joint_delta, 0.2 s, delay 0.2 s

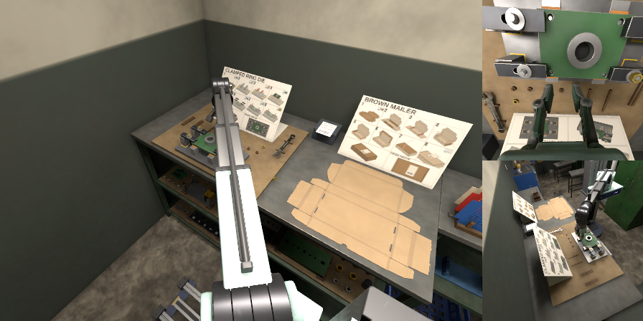R joints 48 95 162 162 0 -95 37, 574 -582 132, 1 0 -100, 100 8 1, 33. Torso joints 658. Base. Camera 1 102 792, 41 -59 -70, -83 -56 0

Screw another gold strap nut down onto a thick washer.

R563485499499494514063500 B500500500
